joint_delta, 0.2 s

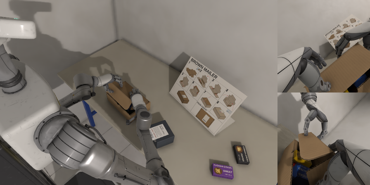R joints 24 36 -61 96 -41 -2 73, 554 17 972, 42 49 -77, 35 70 63, 81, tips 11 2 134, 25 102 136, 6 98 135, -11 94 131. L joints -6 13 -29 130 -10 -58 20, 518 143 1020, 42 -11 -90, -87 22 -43, 49, tips 13 -19 134, 25 -83 135, 6 -84 135, -11 -85 131. Torso joints 901. Base. Camera 27 -559 1890, 47 49 -73, 70 -71 -1

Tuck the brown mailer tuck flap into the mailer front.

R498498503497499504498499t499501500i500497500m500500500r500500500 L498499504478501525500499t500501499i500500500m500500500r500500500 B500500500
